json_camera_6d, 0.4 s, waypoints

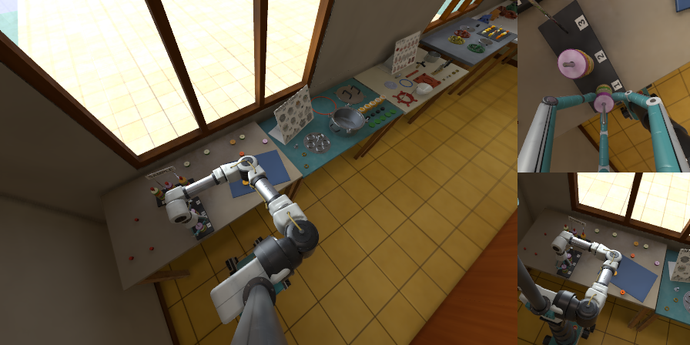R -339 305 981, 0 48 88, 88 42 -23, 33, tips 0 -23 199, 20 12 199, -20 12 199. Base. Camera 1093, 0 -48 -88
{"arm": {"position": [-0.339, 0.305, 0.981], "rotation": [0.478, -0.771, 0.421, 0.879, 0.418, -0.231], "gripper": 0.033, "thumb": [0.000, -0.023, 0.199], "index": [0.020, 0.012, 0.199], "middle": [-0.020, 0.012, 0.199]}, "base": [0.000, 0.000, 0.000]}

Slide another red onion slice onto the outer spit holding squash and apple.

{"arm": {"position": [-0.338, 0.316, 1.001], "rotation": [0.477, -0.771, 0.421, 0.879, 0.419, -0.228], "gripper": 0.036, "thumb": [0.000, -0.024, 0.199], "index": [0.021, 0.013, 0.199], "middle": [-0.021, 0.013, 0.199]}, "base": [0.000, 0.000, 0.000]}
